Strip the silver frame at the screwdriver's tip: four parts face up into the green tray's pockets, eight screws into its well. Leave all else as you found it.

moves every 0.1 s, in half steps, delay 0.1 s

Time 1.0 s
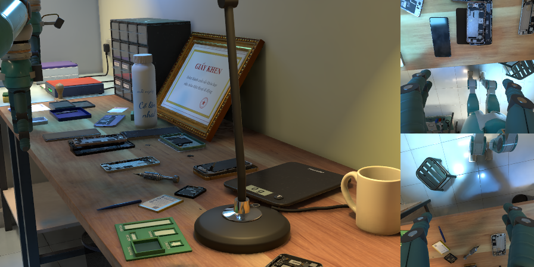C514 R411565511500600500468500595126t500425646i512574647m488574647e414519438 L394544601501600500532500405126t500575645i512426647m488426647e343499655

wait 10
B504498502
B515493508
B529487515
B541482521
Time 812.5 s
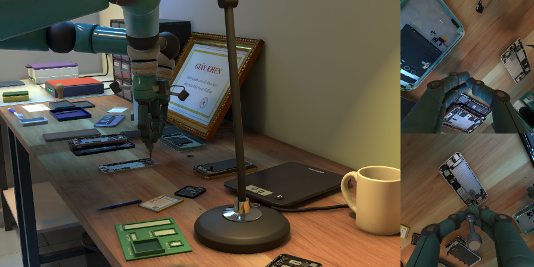C514 R467581556500600499522501598003t500491645i512509646m488513646e467493488 L466587595481595477466472410000t500506645i512496646m488497646e405526629

Rt500518490i500491496m500480490
R500498500500500500500t500514493i500495498m500483492
hold
hold
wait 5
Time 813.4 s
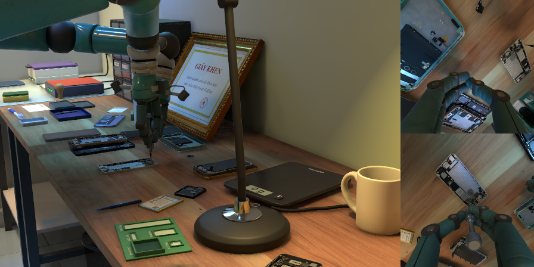C514 R467581556500600500523500597004t500490645i512509646m488513646e467493487 L466587595481595477466472410000t500506645i512496646m488497646e405526629

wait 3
R500500502500544500500
R499500504500588500500e495486509
R499500504502604500500t500516492i500493497
R501500504502606500500t500518491i500492497m500481491e493482509
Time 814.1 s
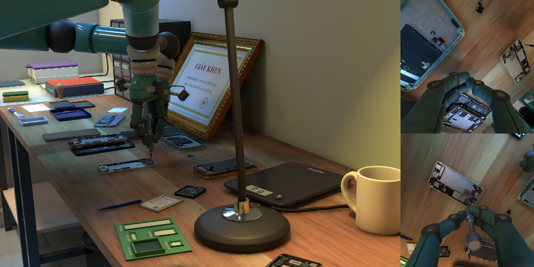C514 R467580557500600500560500580004t500490645i512509646m488513646e467492488 L466587595481595477467472410000t500506645i512496646m488497646e405526629

R500502502500606502500t500520490i500490496m500479490
R503498504500606500500t500521489i500489496
R502498502500606500500e494484511
R502500502502606500500
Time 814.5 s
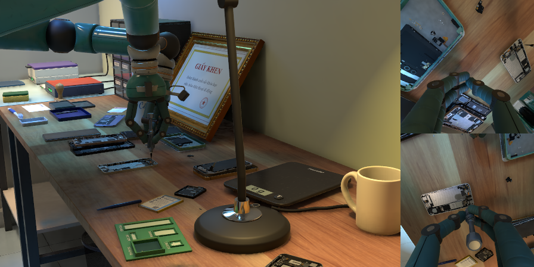C514 R467581557500600499599500515003t500490645i512509646m488513646e465489490 L466587595481595477466472410000t500506645i512496646m488497646e405526629

R503498504502606500500
R502502502500608500500e494488511
R504500501502608500500
R504500501502598500500e491482510
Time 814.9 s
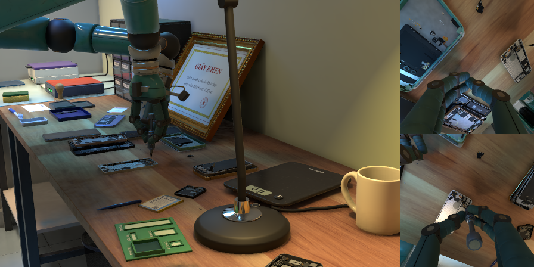C514 R467581558500600500574500433003t500490645i512509646m488513646e464485493 L466588595481595477467472410000t500506645i512496646m488497646e405526628

R502504498500562500500
R500506500500524500500
R498510498t500518491i500491496m500480491
R500510500t500514493i500495497m500483492
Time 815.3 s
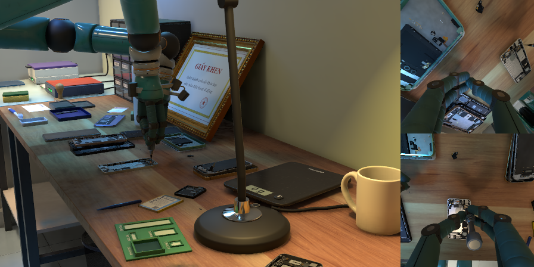C514 R468582558500600500552500415003t500490645i512509646m488513646e463484494 L466587595481595477467472410000t500506645i512496646m488497646e405526628

R500508500
R500504500
R500504500i500494498
hold
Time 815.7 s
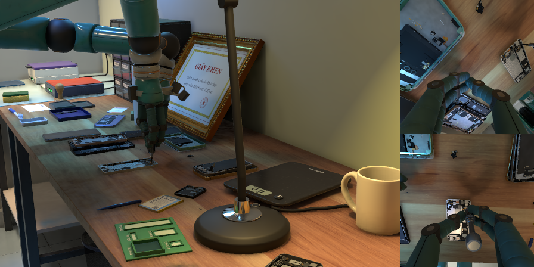C514 R468583558500600500552500415004t500490645i512509646m488513646e463485494 L466587595481595477466472410000t500506645i512496646m488497646e405526628

hold
hold
hold
hold
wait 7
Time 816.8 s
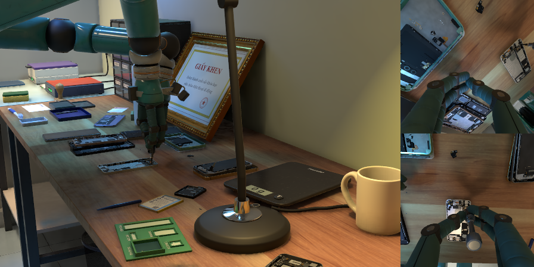C514 R468584558500600500553500415004t500490645i512509646m488513646e463485495 L466587595481595477467472410000t500506645i512496646m488497646e405526628

R500496500
R500492500
R500492500
hold
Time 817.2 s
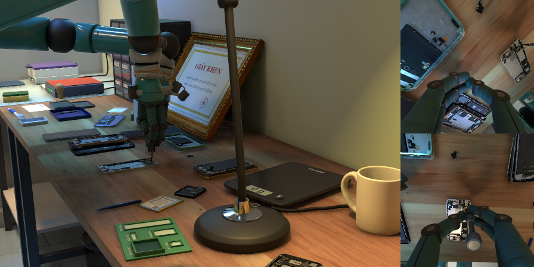C514 R468582558500600500553500415004t500490645i512509646m488513646e463484494 L466587595481595477467472410000t500506645i512496646m488497646e405526628

R498498500
R496500499
R498502498
hold
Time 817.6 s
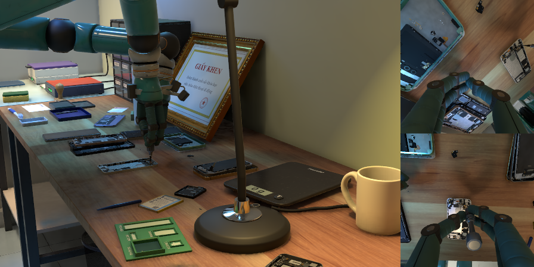C514 R467582557500600500553500415004t500490645i512509646m488513646e463484494 L466587595481595477467472410000t500506645i512496646m488497646e405526628

R500504500
R500504500
R500504500
R500504500
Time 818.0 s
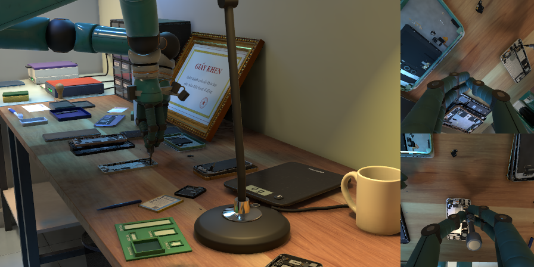C514 R467583557500600500553500415004t500490645i512509646m488513646e463485494 L466587595481595477467472410000t500506645i512496646m488497646e405526628

hold
Rt500516492i500493497
Rt500518491i500491496m500481491
Rt500520489i500490495m500479490
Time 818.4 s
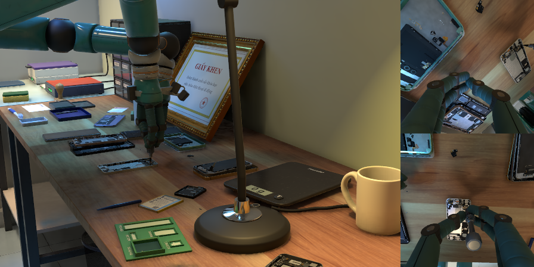C514 R467583557500600500553500415004t500490645i512509646m488513645e463485494 L466587595481595477467472410000t500506645i512496646m488497646e405526628

Rt500521489i500489496m500478490
hold
hold
hold
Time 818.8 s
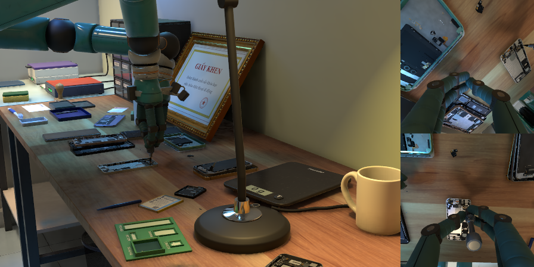C514 R467583557500600500553500415003t500490645i512509646m488513645e463485494 L466587595481595477467472410000t500506645i512496646m488497646e405526628

hold
hold
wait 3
R500500500
R500498500
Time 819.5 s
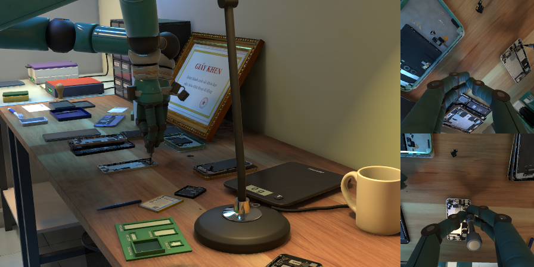C514 R467583557500600500553500415003t500490645i512509646m488513646e463485494 L466587595481595477466472410000t500506645i512496646m488497646e405526628

Rt500518491i500491496m500480491
R502498500t500514493i500495497m500483492
hold
R500502500
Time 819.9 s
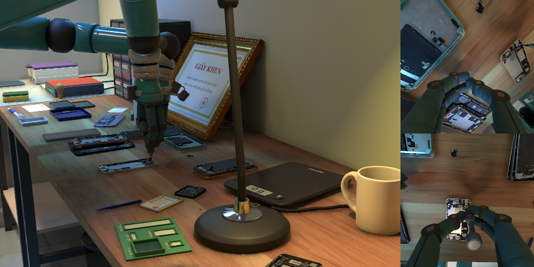C514 R467583557500600500553500415004t500490645i512509646m488513646e463485494 L466587595481595477466472410000t500506645i512496646m488497646e405526628

R500504500i500494498
R500504500
hold
Rt500515492i500493497m500482492
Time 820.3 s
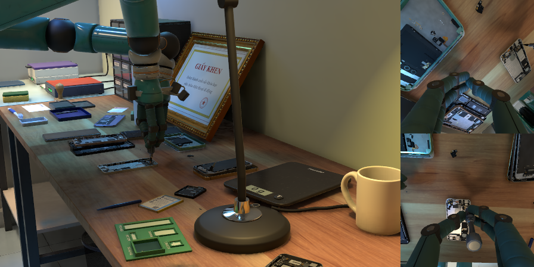C514 R467583557500600500553500415004t500490645i512509646m488513645e464485494 L466587595481595477466472410000t500506645i512496646m488497646e405526628

Rt500518491i500491497m500481491
Rt500520490i500490496m500479490
Rt500521489i500489495
hold
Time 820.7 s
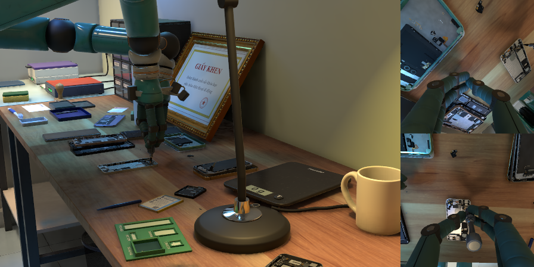C514 R467583557500600500553500415003t500490645i512509646m488513645e464485494 L466587595481595477467472410000t500506645i512496646m488497646e405526628

Rm500478489
hold
hold
hold
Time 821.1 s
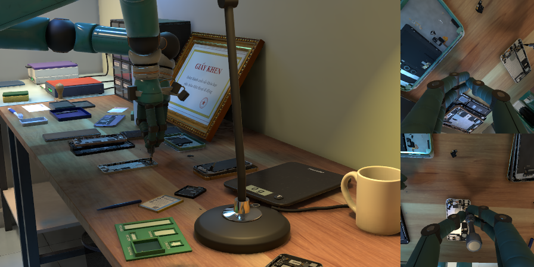C514 R467583557500600500553500415003t500490645i512509646m488513645e464485494 L466587595481595477467472410000t500506645i512496646m488497646e405526628

hold
hold
hold
hold
R500500500
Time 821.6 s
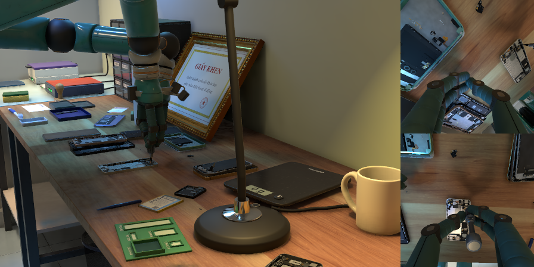C514 R467583557500600500553500415003t500490645i512509646m488513645e464485494 L466587595481595477466472410000t500506645i512496646m488497646e405526628

R500498500
Rt500518491i500492497m500480491
Rt500514493i500495498m500483492
R498500500
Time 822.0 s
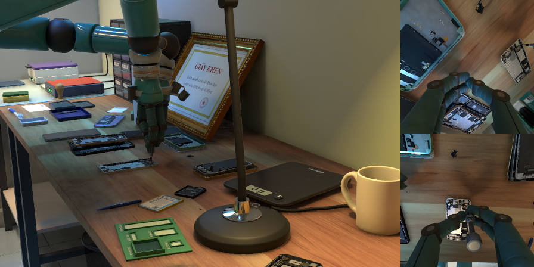C514 R467583557500600500553500415004t500490645i512509646m488513645e464485494 L466587595481595477466472410000t500506645i512496646m488497646e405526628

R500502500
R500504500
R500504500
Rt500516492i500494497
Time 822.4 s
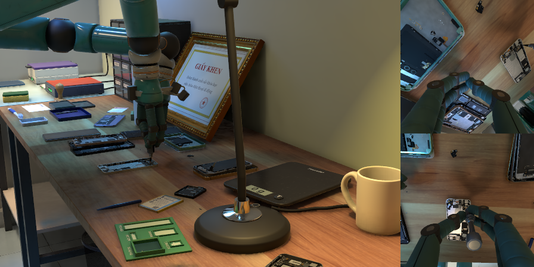C514 R467583557500600500553500415004t500490645i512509646m488513645e464485494 L466587595481595477466472410000t500506645i512496646m488497646e405526628

Rt500518491i500492497m500481491
Rt500520490i500490496m500479490
Rt500521489i500489496
hold
Rm500478490
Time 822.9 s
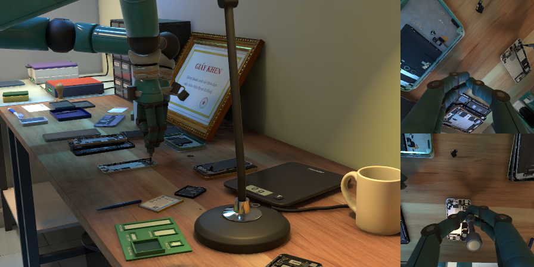C514 R467583557500600500553500415003t500490645i512509646m488513645e464485494 L466587595481595477467472410000t500506645i512496646m488497646e405526628

hold
hold
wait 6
R500504500500470500500
R498504500500440500500e504508497
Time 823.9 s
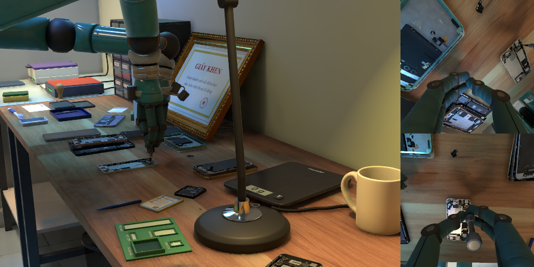C514 R467583557500600500554500416003t500490645i512509646m488513645e464485494 L466587595481595477466472410000t500506645i512496646m488497646e405526628

R498504498498418500500
R496504499498404500500
R498504498498398500500e507516491
R497504496498396500500
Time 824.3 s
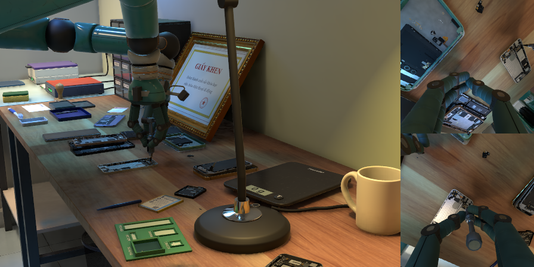C514 R467583558500600500596500473003t500490645i512509646m488513645e465488493 L466587595481595477466472410000t500506645i512496646m488497646e405526628

R497504496498396500500e505512493
R497504496500396500500
R497504494500396500500
R499504494498404500500e505512491
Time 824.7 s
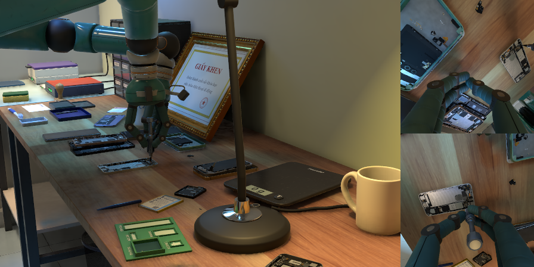C514 R466583557500600500592500538003t500490645i512509646m488513645e466490491 L466587595481595477466472410000t500506645i512496646m488497646e405526629

R499504496498440500500
R500504498498478500500
hold
R500504498500500500500
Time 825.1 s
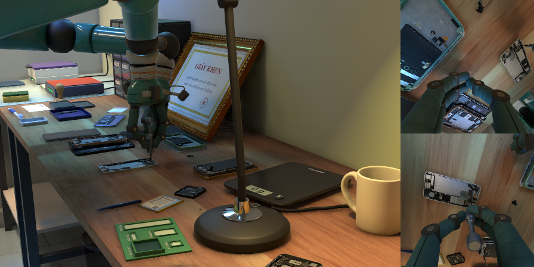C514 R466583557500600500573500569003t500490645i512509646m488513645e466491490 L466587595481595477466472410000t500506645i512496646m488497646e405526629

hold
hold
hold
hold
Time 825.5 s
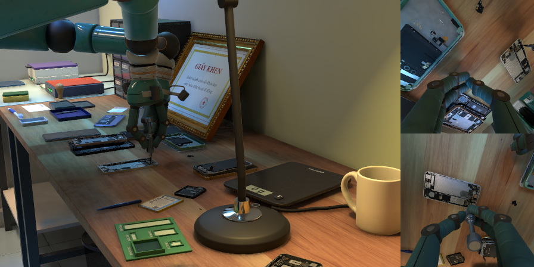C514 R466583557500600500572500569003t500490645i512509646m488513645e466491490 L466587595481595477466472410000t500506645i512496646m488497646e405526629

hold
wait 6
R500504500498496500500
R500504498498472500500
R500504498500442500500
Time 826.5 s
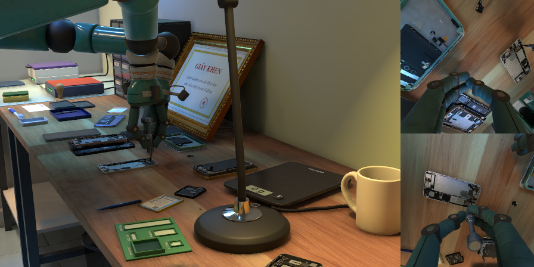C514 R466583557500600500566500575003t500490645i512509646m488513645e466492490 L466587595481595477466472410000t500506645i512496646m488497646e405526629

R501506496500418500500e503508493
R501504496498404500500
R501504496498396500500
R503506495498396500500e505516493
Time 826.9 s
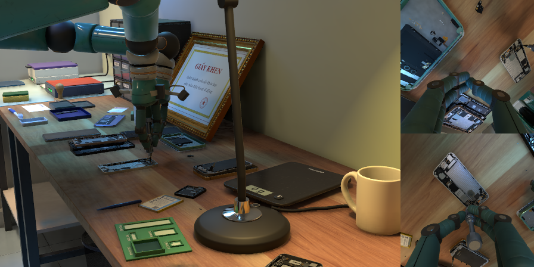C514 R466583556500600500506500600003t500490645i512509646m488513645e467494488 L466587595481595477466472410000t500506645i512496646m488497646e405526629

R503504495498396500500
R502506498498396500500e503510495
R504506497498394500500
R504504497498402500500e502506500
